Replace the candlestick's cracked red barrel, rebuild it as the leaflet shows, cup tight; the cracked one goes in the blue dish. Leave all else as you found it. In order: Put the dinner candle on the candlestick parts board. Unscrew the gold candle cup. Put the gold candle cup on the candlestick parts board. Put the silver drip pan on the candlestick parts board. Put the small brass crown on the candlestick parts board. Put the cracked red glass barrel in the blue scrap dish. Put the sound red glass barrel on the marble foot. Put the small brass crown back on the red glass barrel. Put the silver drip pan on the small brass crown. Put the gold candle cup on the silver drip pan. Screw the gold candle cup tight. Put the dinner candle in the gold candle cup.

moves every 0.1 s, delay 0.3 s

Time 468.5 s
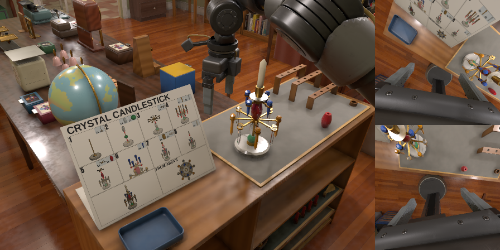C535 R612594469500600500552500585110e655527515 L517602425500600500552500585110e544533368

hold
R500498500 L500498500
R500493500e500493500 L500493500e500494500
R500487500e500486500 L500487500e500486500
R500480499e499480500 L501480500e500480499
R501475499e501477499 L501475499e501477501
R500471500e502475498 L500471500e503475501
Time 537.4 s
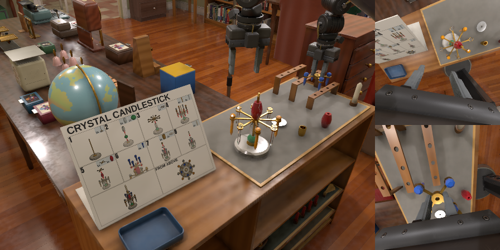C535 R634644545500600499566499425028e687545543 L539598459500600499599500510063e537505400

R500529500 L523526524500509500500
R500522500 L517519517501506500500
R500514499 L511512510501504500500
L505505504
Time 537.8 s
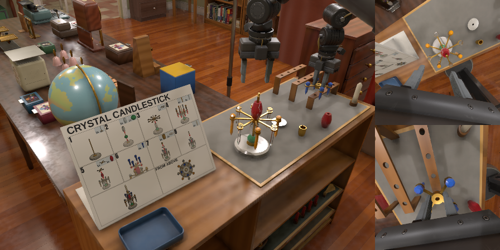C535 R639658549500600500563500422028e688553543 L551611471500600499600500496063e544514414

R500501498
hold
R500499500
hold
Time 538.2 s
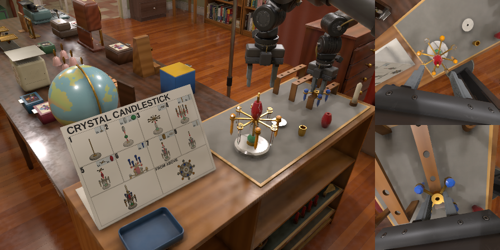C535 R639665549500600500563500422028e687558543 L556617476500600500599500489063e548519420

hold
hold
R500500499500500500518 L500504499
L500510499
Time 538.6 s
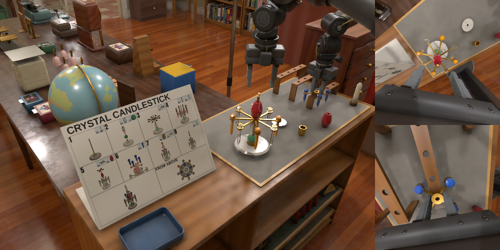C535 R639665549500600500563500422028e687558543 L556617476500600500599500489063e548519420

L500520500
L500529500
L500534500
R500499500 L500535500
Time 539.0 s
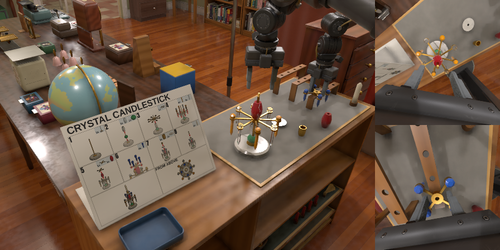C535 R639665549500600500563500422046e687558543 L556620476500600500599500489063e547520420

R500494500 L500534499
R500487500 L500531499e497527504
R500477499 L500524500e497522502
R500471496500501500517 L500516500501500500469
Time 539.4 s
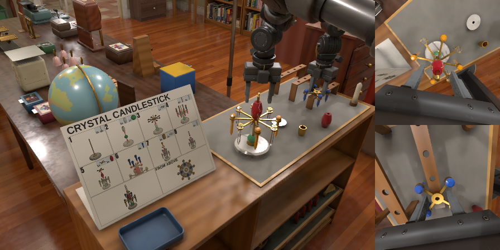C535 R639665549500600500563500422046e687558543 L556634476500600500599500489063e546530423

R499473485500503500500 L499507500
R499482471500505500500 L500503499500500500500
R498494458500507499500
R498503451500509499500
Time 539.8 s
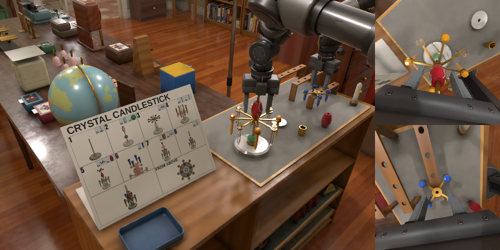C535 R639655548499600500562500422055e690554543 L556642476500600500599500489063e545539424

R497507447499510500500 L500499500
R497507447499510500500e481507499 L500498500
R497507450499509500500e476507498 L500493500
R498506456500508500500 L500486499
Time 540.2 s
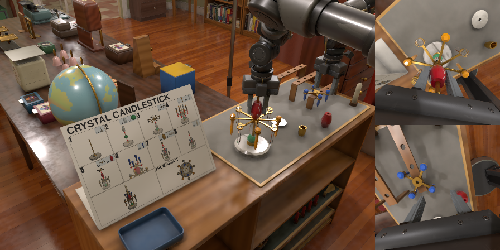C535 R638654531500600501553500415063e689553543 L556643476500600500599500489037e545539424

R499505467500506500500 L500475499
R499502479 L500466500
R500501490499502500500 L500462500
L500461500
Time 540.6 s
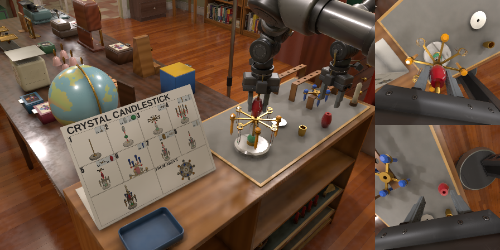C535 R636656512500600500543500409063e680556542 L556639476500600500599500489037e545538424

R500500499500500500500 L500461500e504471494
L500463499
R500500500 L500470499
L500480500
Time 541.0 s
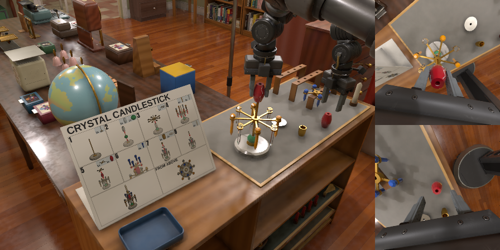C535 R636657508500600500540500408063e677557542 L556624476500600500599500489037e545528421

L500490500
hold
L500499500
hold
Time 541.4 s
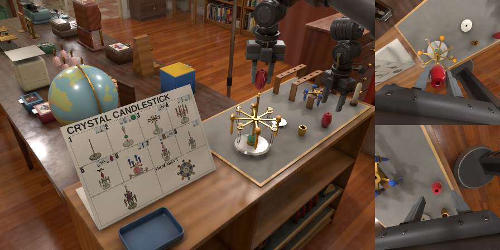C535 R636657508500600500541500409063e677557542 L556613476500600500599500489037e546519419

hold
R500504500 L496500495
R500511500 L491502489
R500521500 L482504479
R499528500 L474505470e477497475
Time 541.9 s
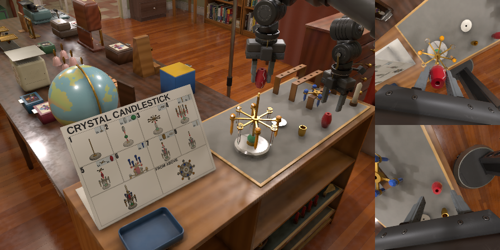C535 R636657508500600500541500409063e677557542 L556613476500600500599500489037e547519419

R500532500 L467506462e473496468
R500531500 L464506458e472497464
R500524499 L464506457
R500516499500500500469 L464506457
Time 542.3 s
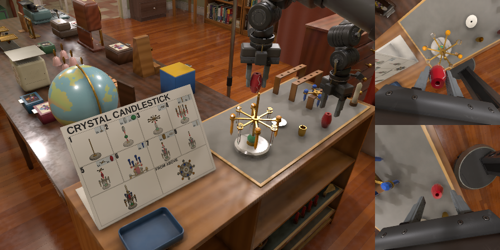C535 R636665509500600500541500409063e676563541 L549615469500600500599500489037e540518412

R500508500 L464507458
L463507458e475511459
L464507458e477512458
L464507457e478515455
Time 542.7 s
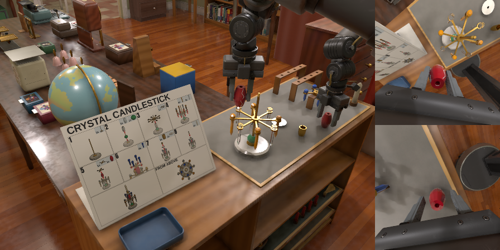C535 R636675509501600500541500409063e675570540 L534617452500600500599500489037e528518397

L464507458
R500498500 L464509458e484517458
R500493500 L464511459e487517460
R500485500 L465514459
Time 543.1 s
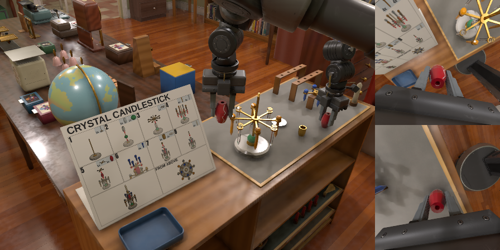C535 R636676509501600500541500409036e675570540 L519620435500600500599500489037e518523380

R497472498 L466517460
R493460496 L466520460e493521468
R482455492 L467524462e494524471
R472456488500500500500 L468529463e496522477
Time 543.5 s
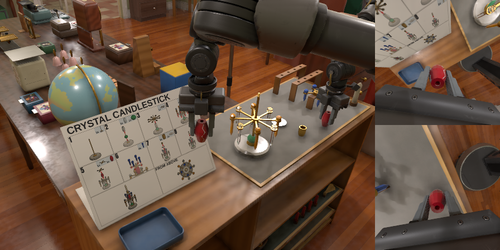C535 R636673509500600500541500409036e675569540 L504625419501600500599499489037e513529364

R465457485 L469533465e497524480
R464458485 L471535468e497528482
R464457485 L474537469
R464457484 L475539471
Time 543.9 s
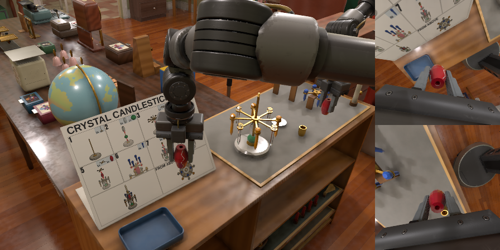C535 R629656506500600500541500409036e670558541 L491635403501600500599499489037e510538352

R465459484e468460483 L478538474
R465458485e468454479 L480534477e499526497
R464457485e471458478 L485525483e500522496
R463459484e474466477 L490515489
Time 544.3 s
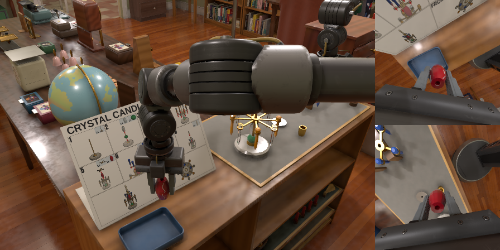C535 R614639500500600500541500409036e656546537 L479650390501600500599499489037e509549347

R461464483e472465472 L496506496
R458468482e469470468
R454475481e467479467
R451482479 L500499500
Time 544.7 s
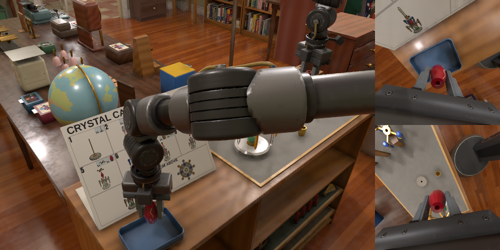C535 R599622494500600500541500409036e644529528 L472661383501600500599499489037e509558347

R448489478
R449495478
R451498478
R457501482
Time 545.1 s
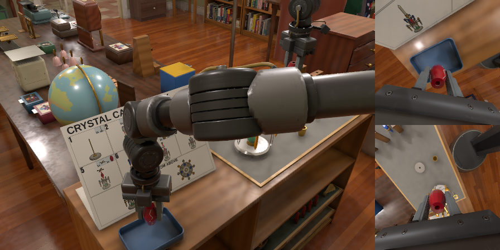C535 R581612486500600500541499409036e630520515 L472662383500600500599500489037e509558347

R469507487 L501499500
R482514492
R493517497
R498515501
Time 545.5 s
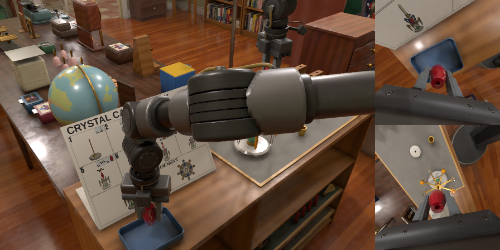C535 R561611478500600499541499409036e616522499 L472662383500600500599500489037e509558347

R501509501
hold
hold
hold
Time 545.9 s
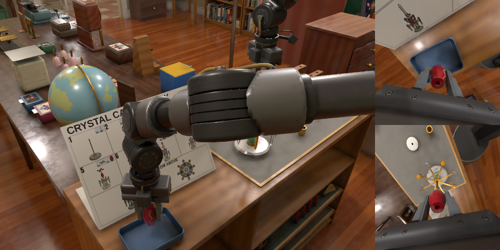C535 R556617476500600500541500409036e611527495 L472662383500600500599500489037e509558347

hold
R501501501
R501503501
R501505501
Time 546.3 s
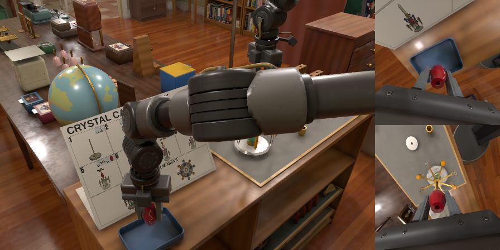C535 R556617476500600500541500409036e611527495 L472662383500600500599500489037e509558347

R501505500
R501504500
R501504500
hold
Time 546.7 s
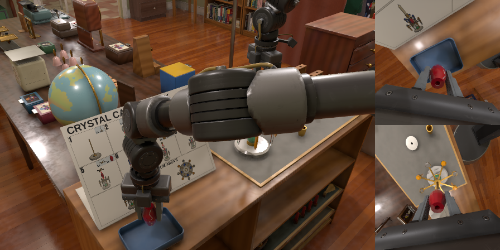C535 R556619476500600500541500409036e611528496 L472662383500600500599500489037e509558347

hold
hold
hold
hold
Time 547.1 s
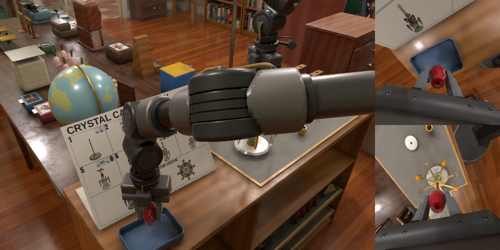C535 R556620476500600500541500409036e611529496 L472662383500600500599500489037e509558347

R501505500 L501504499
R501511500 L501510498
R500520500 L500519497
R500527500 L500525497
R500532500 L501525498
R500531500 L501521500
R501528500 L501515500
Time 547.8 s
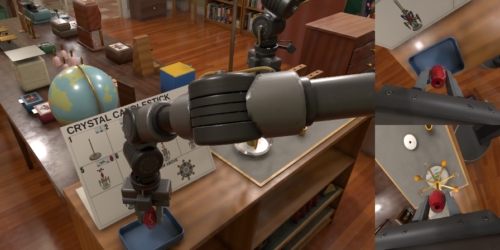C535 R556625476500600500541500409036e610532496 L472666382500600500599500489037e510561348

R501523500 L501510500
R501517500 L500504500
R501510500
R501504500
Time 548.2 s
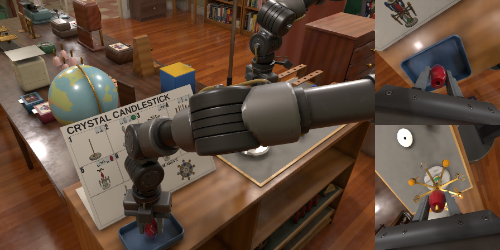C535 R556637476500600500541500409036e608541496 L472675382501600500599499489037e510568350

R501501500500500500526 L501500499500500500525
hold
hold
hold
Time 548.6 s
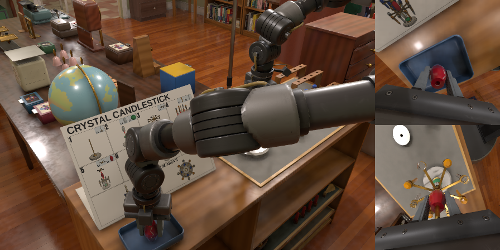C535 R556643476500600500541500409036e608545495 L472677382500600500599500489037e511569351

hold
hold
hold
hold
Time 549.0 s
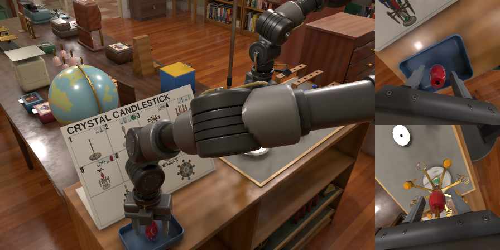C535 R556643476500600500541500409062e608545495 L472677381500600500599500489062e511569351

R500499500 L500498500
R500493500 L500493500
R500486500 L500486500
R500476500 L501473501
R501469500 L501460501
R501464500 L503450501e498465484
R501464500 L507447502e499463484
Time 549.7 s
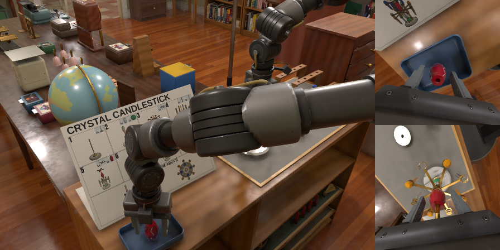C535 R556640476500600500541500409062e608543496 L472674381500600500599500489062e510567350

R502463501 L515447504
R505463505500499500484 L521448505
R519475517500498500500e518476517 L526450507
R533489529500497500500e527484532 L527451507
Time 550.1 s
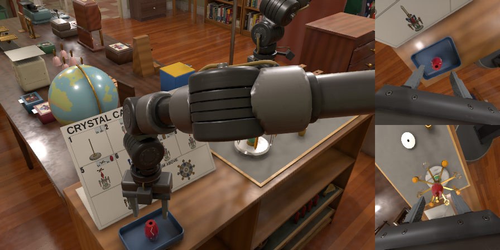C535 R556627476500600500541500409062e610534496 L473656382500600500599500489062e509554343

R542499538500497499500 L528452508
R543502540500497500500 L529451510e506469491
R542505540500497500500 L528452509e507465495
R542508538500496500500 L528451507e509461498
